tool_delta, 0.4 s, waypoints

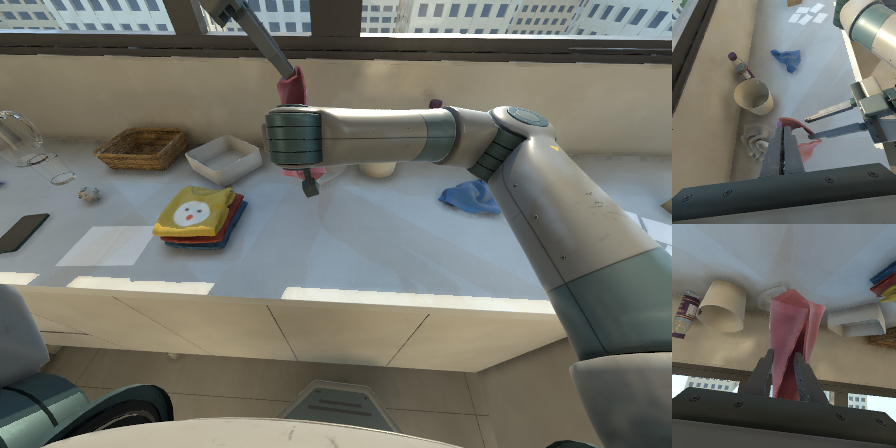R -72 254 518, -7 43 90, -100 0 -8, 37. L -109 132 570, 55 82 16, 7 15 -99, 3. Base. Head 6 47. Camera 521, 0 74 67, 100 0 0

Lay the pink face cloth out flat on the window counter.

R516500520499499500500 L501500499500500500502 B500500500
